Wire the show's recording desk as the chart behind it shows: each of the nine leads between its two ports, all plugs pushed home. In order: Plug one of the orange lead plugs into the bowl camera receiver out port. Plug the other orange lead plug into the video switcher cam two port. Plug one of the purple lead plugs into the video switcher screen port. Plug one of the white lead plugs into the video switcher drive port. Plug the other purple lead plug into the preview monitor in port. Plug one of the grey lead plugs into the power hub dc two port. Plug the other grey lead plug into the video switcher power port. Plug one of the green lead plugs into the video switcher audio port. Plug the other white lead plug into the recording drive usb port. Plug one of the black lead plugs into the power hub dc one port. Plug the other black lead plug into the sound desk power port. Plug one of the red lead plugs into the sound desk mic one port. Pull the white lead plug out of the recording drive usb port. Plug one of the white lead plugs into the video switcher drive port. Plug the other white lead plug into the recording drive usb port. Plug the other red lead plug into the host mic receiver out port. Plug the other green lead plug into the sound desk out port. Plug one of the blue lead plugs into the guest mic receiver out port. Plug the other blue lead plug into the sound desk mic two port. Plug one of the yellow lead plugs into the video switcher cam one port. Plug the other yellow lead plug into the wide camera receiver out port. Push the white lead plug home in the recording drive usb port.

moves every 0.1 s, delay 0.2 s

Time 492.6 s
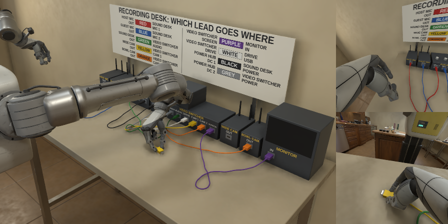C527 R491683534523591465416500445005t516536634i517566635m507547572r489545563e494599495 L359629632542591498495500400007t517466622i518432623m507453580r489457571e254576579

R501473498500499500500t503523492i504478491m500501497r500501498
R503466497500496500500t502515495i502486495r500501499
R511465491500487500500t502514496e499472497
R520470486500478500500t502516495i503485495
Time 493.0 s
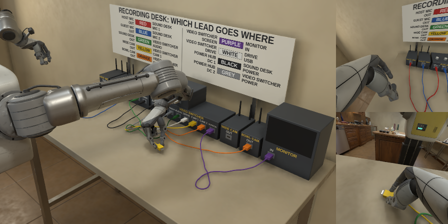C527 R491675533524591465417500444005t516535634i517566635m507548568r489546560e495592493 L359629632542591498495500400007t517466622i518432623m507453580r489457571e254576579

R526474483500472500500t502519494i503481493
R528477482499470500500t503522493i504478492
R529479482499470500500t503525491i504476490
R529481484499470500500t503528489i505473488
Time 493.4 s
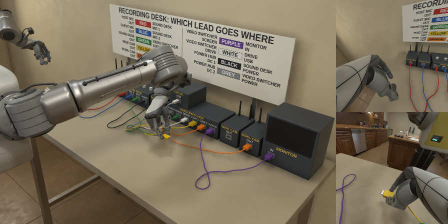C527 R500663529533591475439501421006t516535634i517567635m507548568r489546560e495580489 L359629632542591498495500400007t517466622i518432623m507453580r489457571e254576579

R529485486500470499500t504530487i505470486
R530490488500470499500t504530488
R532494491499470500500t504530488
R534499494499470500500t504530488e502487485
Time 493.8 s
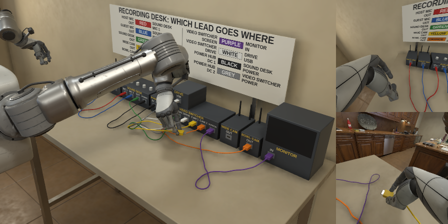C527 R512657524541591492478501402005t516536634i518566635m507548568r489546560e497570480 L359629632542591498495500400007t517466622i518432623m507453580r489457571e254576579

R535504497500470499500t504530488
R536508499500470499500t504530488
R536511501500470500500t504530488
R537513502500470500500t504530488
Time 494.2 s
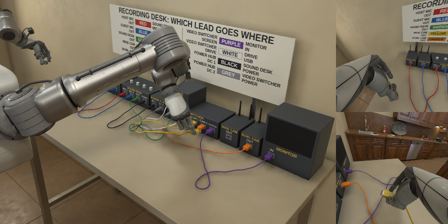C527 R527657523541591509521500402005t516536634i519566635m507548568r489546560e498566473 L359629632542591498495500400007t517466622i518432623m507453580r489457571e254575579

R537516505500472500500t504530488
R536519508500476499500t504530488
R531522513501484499500t505530488
R525523516501492499500t505530488
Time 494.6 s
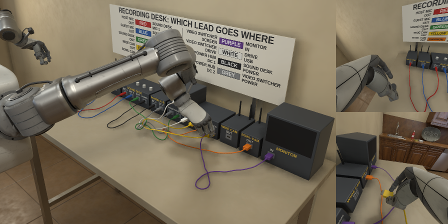C527 R541663526533591523557500418005t516536634i519566635m507548568r489546560e501569467 L359629632542591498495500400007t517466622i518432623m507453580r489457571e254575579

R518520515t505530488
R513515512t505530488
R509508508t505530488
R507504506t505530488
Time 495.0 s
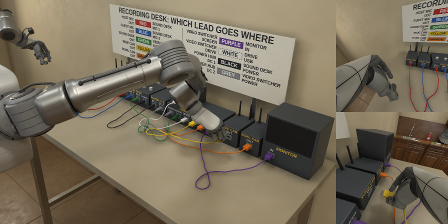C527 R551672532531591527566500425005t516536634i519566635m507548568r489546560e502576472 L359629632542591498495500400007t517466622i518432623m507453580r489457571e254575579

R504502503
R503502502t505527489i503473488
Rt505526490i503475489m500501500
Rt504517495i501483494m500501499
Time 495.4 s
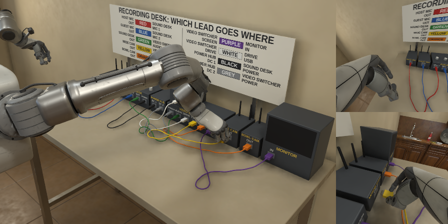C527 R553674535531591527566500425005t516536634i519566635m507548568r489546560e502579474 L359629632542591498495500400007t517466622i518432623m507453580r489457571e254576579

Rt503513496i498486495
Rt504514496
Rt504515496
Rt505515496i502487496m500500501
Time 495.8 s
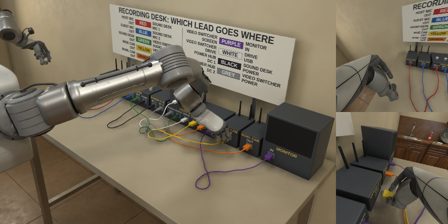C527 R554674535531591527566500425007t516535634i517566635m507549567r489546560e502579474 L359629632542591498495500400007t517466622i518432623m507453580r489457571e254576579

Rt505515496
R503500502500499501500t505515495
R506500505500499502500t504515496
R506500505t504515496
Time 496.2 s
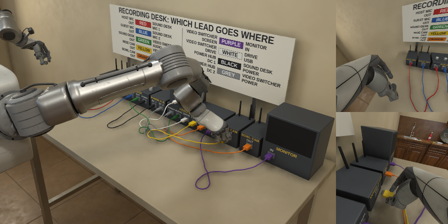C527 R554674535531591527566500425007t516535635i517567635m507549567r489546560e502579474 L359629632542591498495500400007t517466622i518432623m507453580r489457571e254576579

R505500504t505517494i503483494
R504500503500499500500t504516495i502485495
R503499502t504514496i502486496
Rt504516495i502485495
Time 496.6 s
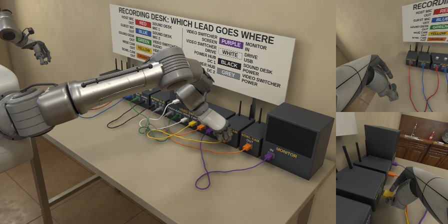C527 R556675538530592527566501425006t516535634i517567635m507549567r489546560e502581475 L359629632542591498495500400007t517466622i518432623m507453580r489457571e254575579

Rt505519494i503482494
Rt505522492i504478492
Rt505525491i504476490
Rt505528489i505473488
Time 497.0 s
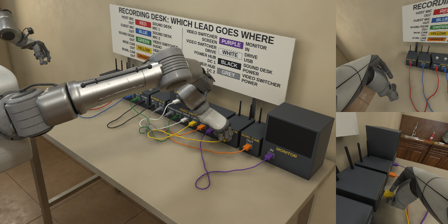C527 R556674538529592527567501426006t516535634i517567635m507549567r489546560e502581476 L359629632542591498495500400007t517466622i518432623m507453580r489457571e254575579

R500500499t506530488i506471487
R498500496t506531487
R496500494
R495500493t505528489i505473489
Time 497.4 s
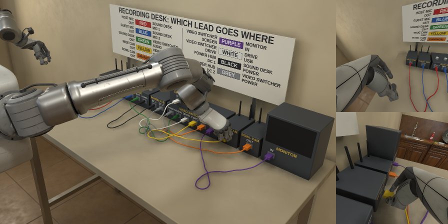C527 R556674538529592527567501426006t516535634i517566635m507549567r489546560e502581475 L359629632542591498495500400007t517466622i518432623m507453580r489457571e254575579

R496499494t504520493i503481493
R497499496t504514496i502486496
Rt504514496
Rt504514496
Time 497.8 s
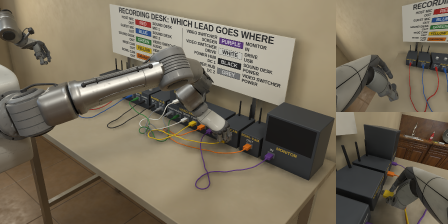C527 R555675536529592527567501426006t516535634i517567635m507549567r489546560e502580474 L359629632542591498495500400007t517466622i518432623m507453580r489457571e254576579

Rt503514496
R500499498
hold
hold
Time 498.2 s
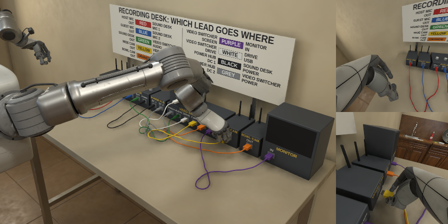C527 R555675536529592527567501426007t516535634i517567635m507549567r489546560e502580474 L359629632542591498495500400007t517466622i518432623m507453580r489457571e254576579

hold
R500499500500498499500
R501498501500496499500
R501498501501495499500e499497501
R501498500501495499500
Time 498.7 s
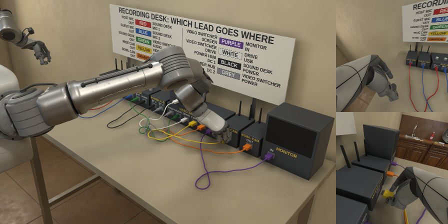C527 R555674536529591528568500427007t516535634i517567635m507549567r489546560e502579473 L359629632542591498495500400007t517466622i518432623m507453580r489457571e254576579

R502498502500496499500
R505499503500498499500
R505500504
R503500502
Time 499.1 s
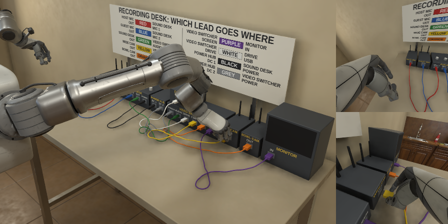C527 R556674538529591530573499431007t516535634i517567635m507549567r489546560e502578474 L359629632542591498495500400007t517466622i518432623m507453580r489457571e254576579

Rt504516495i503484494
Rt503519494i503481493
R501499500t504522492i504478491
Rt504525491i504476490
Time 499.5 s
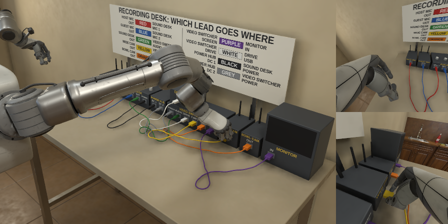C527 R556674538529591530573499431006t516535634i517567635m507549567r489546560e502579474 L359629632542591498495500400007t517466622i518432623m507453580r489457571e254575579

R501499500t504528489i505473488
R501499500501499499500t505531488i506471487
R502500501t505530488
R503500501502499498500t505530488
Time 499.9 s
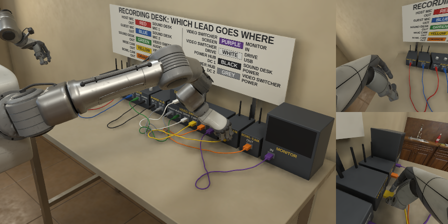C527 R557674539529591530573499431006t516535634i517566635m507549567r489546560e502579474 L359629632542591498495500400007t517466622i518432623m507453580r489457571e254575579

R504500502503498498500t505530488
R505500503t505530488
R505500504t505530488
R505500504t505530488
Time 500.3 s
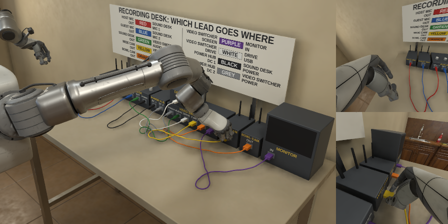C527 R557674539530589533574499433006t516535634i517566635m507549567r489546560e502579474 L359629632542591498495500400007t517466622i518432623m507453580r489457571e254575579

Rt505530488
R502499502501500499500t505530488
R501499501t505530488
Rt505530488
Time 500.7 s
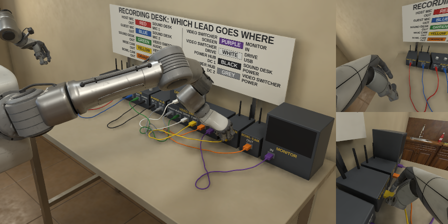C527 R558674539530589533574500433006t516535634i517566635m507549567r489546560e502580474 L359629632542591498495500400007t517466622i518432623m507453580r489457571e254575579

Rt505530488
Rt505530488
Rt505530488
Rt505530488
R501499501t502516495i503484495
R501499500t500501500i500499500
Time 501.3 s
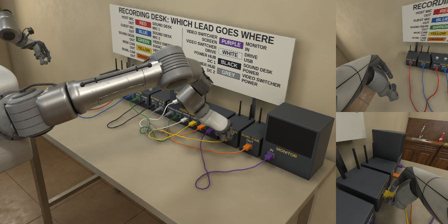C527 R558674539531589533574499433006t516535634i517566635m507549567r489546560e502579474 L359629632542591498495500400007t517466622i518432623m507453580r489457571e254575579

Rt500499500i500501500
hold
Rt500500499i500500499
Rt500499500i500500499
Rt499496500i500504500
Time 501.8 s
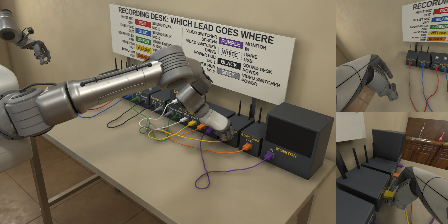C527 R558674540531589534574499433009t516533635i516569635m507549568r489546560e502579474 L359629632542591498495500400007t517466622i518432623m507453580r489457571e254575579

Rt499496500
Rm500499501r500499501
Rm500499506r500498505
Ri500499500m500498508r500499507
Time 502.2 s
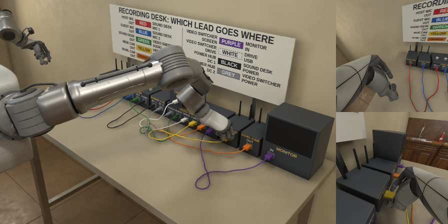C527 R558674540531589534574499433015t515530634i516572635m507549568r489546560e502579474 L359629632542591498495500400007t517466622i518432623m507453580r489457571e254576579

Ri500499500m500498508r500500507
R499499498m500500505r500499506
Rm500500502
R498495497m499500502r500499503
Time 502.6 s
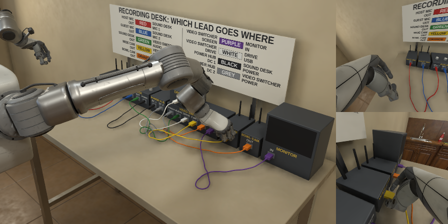C527 R558674540531589534574499433014t515529634i517572635m507546576r489545568e502579474 L359629632542591498495500400007t517466622i518432623m507453580r489457571e254576579

R496487495m499500502
R491479491m500500502
R483473485m500501502
R472473486
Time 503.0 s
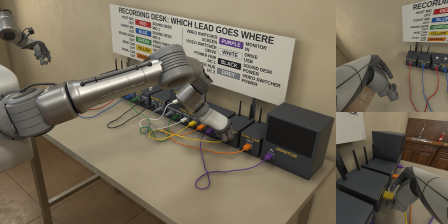C527 R557671539531589534574499433014t515529634i517572635m507546579r489544571e502575471 L359629632542591498495500400007t517466622i518432623m507453580r489457571e254576579

R459477493
R450482501499501501500
R446485506
R445486510e488485519
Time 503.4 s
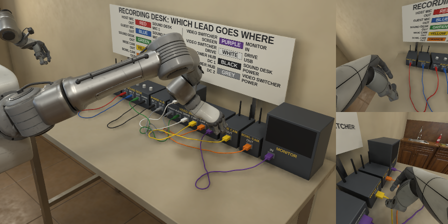C527 R544661535531589534575500433014t515529634i517572635m507547580r489544571e500566467 L359629632542591498495500400007t517466622i518432623m507453580r489457571e254575579

R446486514499501501500e486486524
R450485521e485489529
R455484530499501502500
R463484539
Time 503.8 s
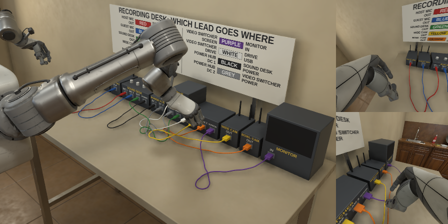C527 R522655540531589533574499432014t515529634i517572635m507547580r489544571e495559475 L359629632542591498495500400007t517466622i518432623m507453580r489457571e254576579

R472484546
R479485550499500501500
R484486551
R489490549500500501500
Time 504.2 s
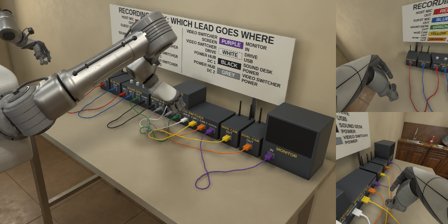C527 R507648557530590532573500432014t515529634i517572635m507547580r489544571e487559490 L359629632542591498495500400007t517466622i518432623m507453580r489457571e254576579

R495496544
R500502535
R504508523
R506510513
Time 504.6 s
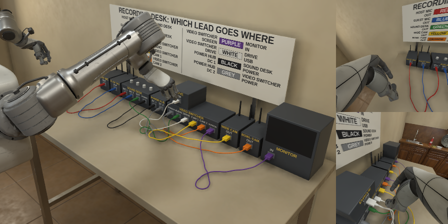C527 R504646577529591530573500431014t515529634i517572635m507547580r489544571e479565504 L359629632542591498495500400007t517466622i518432623m507453580r489457571e254576579

R506509506
R505506503
R503504501
hold
